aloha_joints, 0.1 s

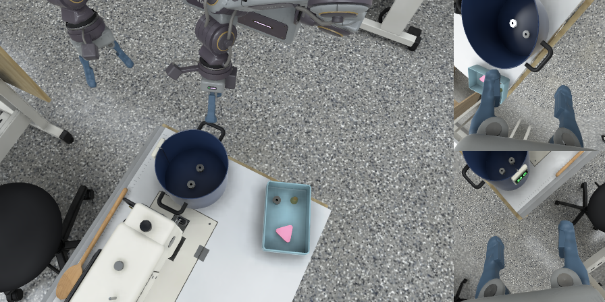R joints 149 48 58 123 57 -31 110, 355 -161 271, 23 32 -92, 88 -48 5, 72. L joints 144 5 71 128 61 -21 139, 299 54 204, 34 10 -94, -88 -31 -35, 72. Torso joints 452. Camera 625 250 918, -31 -16 -94, -44 90 -1
[2.520, 0.082, 1.232, 2.229, 1.073, -0.364, 2.427, 1.00, 2.605, 0.840, 1.015, 2.142, 0.999, -0.549, 1.911, 1.00, 0.452]

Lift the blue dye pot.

[2.495, -0.055, 1.184, 2.166, 1.040, -0.347, 2.272, 1.00, 2.604, 0.841, 1.016, 2.143, 0.998, -0.548, 1.912, 1.00, 0.453]
